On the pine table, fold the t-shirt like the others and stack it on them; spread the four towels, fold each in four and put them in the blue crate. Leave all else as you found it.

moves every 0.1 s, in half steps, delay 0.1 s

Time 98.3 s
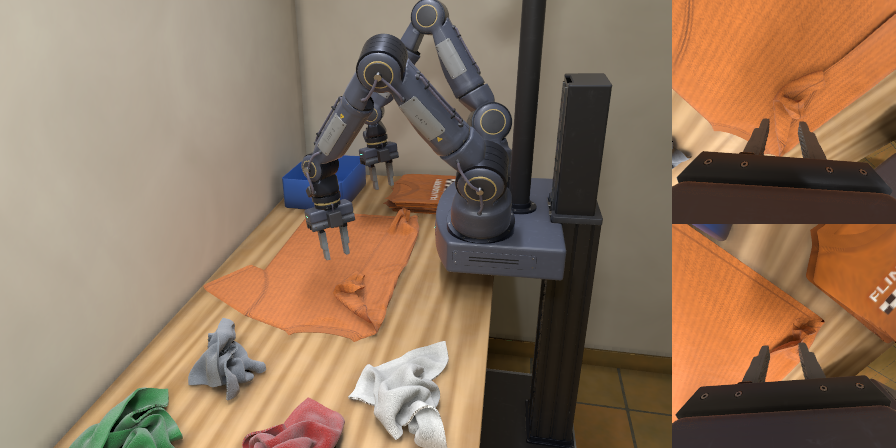C525 R529675683510599490595493532041e563550685 L493679577510599490595493531041e521557552

R535520501507536504500 L529522492508536505500
R534522503508538505500 L530522493508538505500
R534522503508538505500 L530522493508538505500
R534520503508538505500 L530522493508538505500
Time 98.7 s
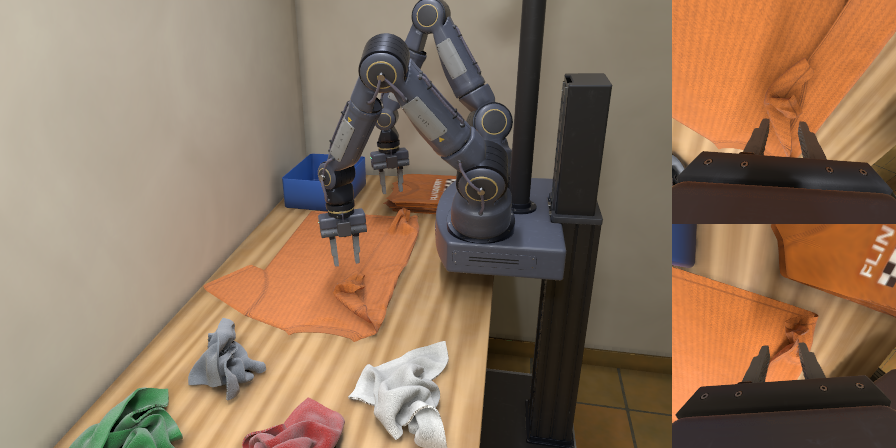C525 R535680683505600494600496505041e563549683 L498683576504600494600496505041e522557550

R536520504508538505500 L530522493508538503500
R531518503508534503500 L527520496508534503500
R527514503506528502500 L522516495507528504500
R522512502505522503500 L519512496505522503500
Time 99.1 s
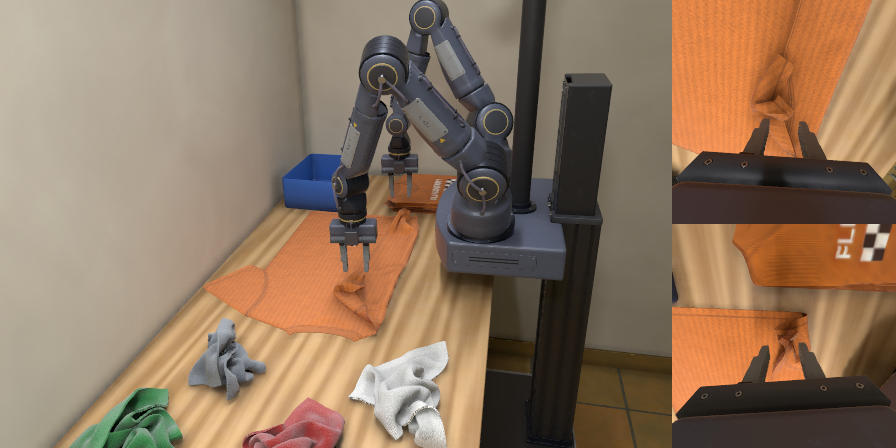C525 R542684684501600499598498481041e560549679 L504688574501600499598499481041e521557549

R516508501503516502500 L516508498503516502500
R510504499502508501500
hold
hold
